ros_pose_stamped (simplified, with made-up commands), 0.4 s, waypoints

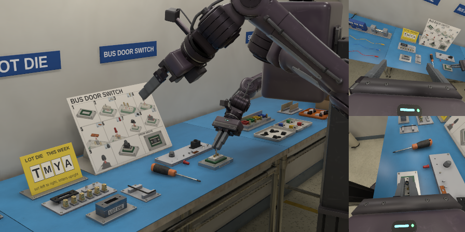R 359 -161 972, 18 72 -67, 97 -24 0, 10. L 255 462 1328, 73 -22 -64, -16 -97 16, 110. Base. Camera -199 1287 1510, 44 -86 -26, -89 -46 0
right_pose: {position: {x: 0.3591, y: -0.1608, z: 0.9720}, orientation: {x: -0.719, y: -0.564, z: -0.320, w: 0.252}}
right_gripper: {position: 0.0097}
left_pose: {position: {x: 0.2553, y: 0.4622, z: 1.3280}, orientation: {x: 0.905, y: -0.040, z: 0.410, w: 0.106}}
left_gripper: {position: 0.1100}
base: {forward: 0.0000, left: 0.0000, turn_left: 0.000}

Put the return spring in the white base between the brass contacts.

right_pose: {position: {x: 0.3593, y: -0.1611, z: 0.9680}, orientation: {x: -0.719, y: -0.564, z: -0.320, w: 0.252}}
right_gripper: {position: 0.0000}
left_pose: {position: {x: 0.2552, y: 0.4622, z: 1.3280}, orientation: {x: 0.905, y: -0.040, z: 0.410, w: 0.106}}
base: {forward: -0.0001, left: -0.0001, turn_left: 0.000}
